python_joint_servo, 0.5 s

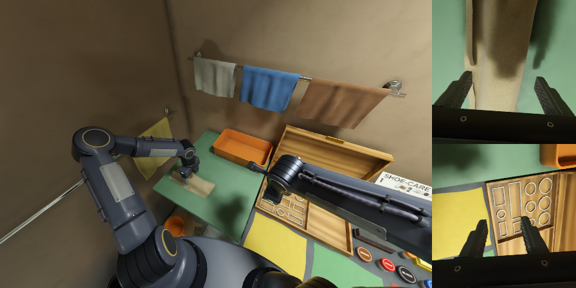R joints -31 6 6 125 -41 55 -15, 353 -111 237, 33 -9 -94, 91 -25 34, 45. L joints 43 46 46 108 -67 57 -64, 439 262 44, 1 0 -100, 97 -26 1, 86. Torso joints 580. Base. Head 15 45. Camera 51 22 736, 68 18 -71, 26 -97 0
right.servo_j([-0.549, 0.113, 0.102, 2.186, -0.711, 0.952, -0.261])
right.gripper.move(0.045)
left.servo_j([0.743, 0.801, 0.797, 1.891, -1.166, 0.999, -1.109])
left.gripper.move(0.086)
torso.move(0.580)
base.move(0.000, 0.000, 0.000)
head.move(0.260, 0.787)

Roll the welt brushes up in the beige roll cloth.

left.servo_j([0.730, 0.852, 0.745, 1.891, -1.229, 0.950, -1.073])
left.gripper.move(0.079)
head.move(0.263, 0.786)
